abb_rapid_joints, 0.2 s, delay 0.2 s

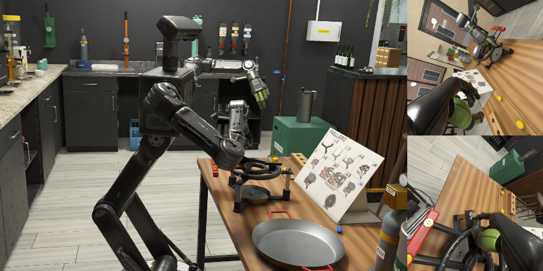R joints 58 18 -70 121 57 -93 2, 331 20 168, 13 -30 -94, 8 95 -30, 0, tips 33 78 94, 29 110 121, 5 40 64, -10 38 58, -22 38 54. L joints 44 99 -41 99 138 -64 -95, 404 429 311, 42 -3 -90, -14 98 -10, 26, tips 16 -26 125, 24 -67 125, 6 -67 125, -10 -40 66, -21 -39 60. Torso joints 458. Base. Camera 409 -1615 734, -14 95 -28, 99 16 5
T_ROB_R: MoveAbsJ [58.3,17.7,-69.6,120.9,57.2,-93.4,1.6], vmax, fine, tool0;
T_ROB_R: g_MoveTo 0.0;
T_ROB_R: Set_thumb [32.7,78.2,94.3];
T_ROB_R: Set_index [28.9,110.1,121.4];
T_ROB_R: Set_middle [5.5,40.2,64.0];
T_ROB_R: Set_ring [-9.9,37.6,58.4];
T_ROB_R: Set_little [-21.7,37.7,54.4];
T_ROB_L: MoveAbsJ [43.8,99.2,-41.4,99.3,138.3,-64.0,-95.4], vmax, fine, tool0;
T_ROB_L: g_MoveTo 26.4;
T_ROB_L: Set_thumb [15.5,-26.0,124.6];
T_ROB_L: Set_index [23.7,-67.3,125.4];
T_ROB_L: Set_middle [6.3,-67.5,125.0];
T_ROB_L: Set_ring [-9.9,-39.9,65.8];
T_ROB_L: Set_little [-21.1,-38.7,59.9];
Set_torso [458.5];
Set_base [0.0,0.0,0.0];

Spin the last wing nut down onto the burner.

T_ROB_R: MoveAbsJ [57.2,20.2,-69.5,125.5,57.0,-94.2,3.2], vmax, fine, tool0;
T_ROB_R: Set_thumb [32.6,78.3,94.2];
T_ROB_R: Set_index [28.7,110.0,121.3];
T_ROB_R: Set_middle [5.5,39.9,64.7];
T_ROB_R: Set_ring [-9.9,37.6,58.2];
T_ROB_R: Set_little [-21.8,37.1,55.1];
T_ROB_L: MoveAbsJ [43.8,99.2,-41.4,99.2,138.3,-64.0,-95.4], vmax, fine, tool0;
T_ROB_L: g_MoveTo 26.2;
T_ROB_L: Set_thumb [15.2,-25.5,124.2];
T_ROB_L: Set_index [23.7,-67.7,125.5];
T_ROB_L: Set_middle [6.3,-68.0,125.7];
T_ROB_L: Set_ring [-10.0,-40.7,65.1];
T_ROB_L: Set_little [-20.8,-38.6,60.0];
